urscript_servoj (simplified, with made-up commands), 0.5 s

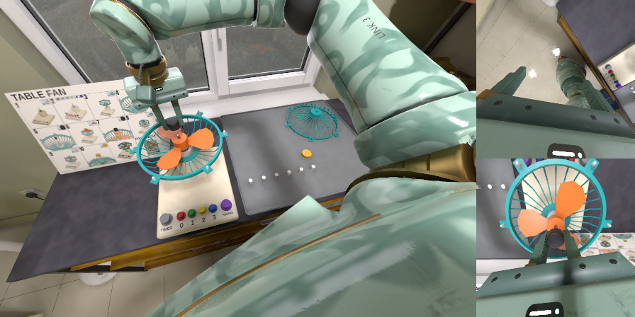R joints 117 21 -103 91 -104 101 -137, 496 -73 271, 0 0 -100, 12 99 0, 30. L joints 31 126 -8 121 162 -106 70, 305 417 386, 0 -1 -100, 28 -96 0, 110. Torso joints 311. Base. Head -34 55. Camera 137 -40 556, 48 -32 -82, -55 -83 0
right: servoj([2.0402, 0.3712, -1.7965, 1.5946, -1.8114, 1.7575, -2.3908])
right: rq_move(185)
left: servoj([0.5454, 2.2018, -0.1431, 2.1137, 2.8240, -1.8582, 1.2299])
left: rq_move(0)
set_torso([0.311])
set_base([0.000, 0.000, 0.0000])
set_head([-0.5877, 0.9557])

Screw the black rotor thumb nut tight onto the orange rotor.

right: servoj([2.0268, 0.3657, -1.8217, 1.5992, -1.8024, 1.7166, -2.6743])
right: rq_move(255)
